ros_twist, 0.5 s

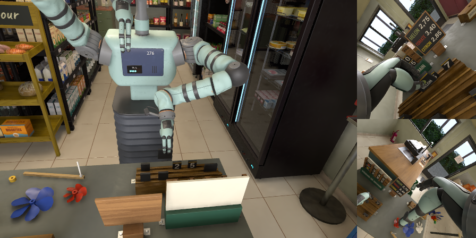R 403 -41 540, 0 0 -100, 100 0 0, 81, tips 13 -10 103, 18 89 104, 3 90 105. L 431 77 154, 20 1 -98, -98 -4 -20, 5, tips 13 -31 104, 18 -48 104, 4 -49 105. Base. Camera 1074 8 701, -83 15 -53, 14 99 5

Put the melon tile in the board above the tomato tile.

right_twist: {linear: {x: 0.000, y: 0.002, z: 0.000}, angular: {x: 0.00, y: 0.00, z: 0.00}}
right_gripper: {position: 0.081}
right_thumb: {thumb_x: 0.000, thumb_y: 0.000, thumb_z: 0.000}
right_index: {index_x: 0.000, index_y: 0.000, index_z: 0.000}
right_middle: {middle_x: 0.000, middle_y: 0.000, middle_z: 0.000}
left_twist: {linear: {x: 0.130, y: 0.167, z: 0.098}, angular: {x: 0.00, y: 0.06, z: -0.04}}
left_gripper: {position: 0.000}
left_thumb: {thumb_x: 0.000, thumb_y: 0.000, thumb_z: 0.000}
left_index: {index_x: 0.000, index_y: 0.000, index_z: 0.000}
left_middle: {middle_x: 0.000, middle_y: 0.000, middle_z: 0.000}
cmd_vel: {linear: {x: 0.000, y: 0.000}, angular: {z: 0.000}}
